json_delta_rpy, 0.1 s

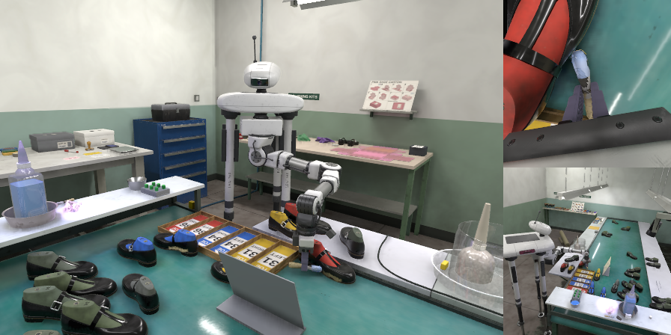R 798 96 728, 6 -1 -100, 98 -21 6, 14. Base. Camera 1774 -180 1326, -97 8 -24, 8 100 2

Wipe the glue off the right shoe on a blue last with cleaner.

{"arm": {"position": {"x": 21.5, "y": 11.5, "z": -1.5}, "grip": 0.00}}
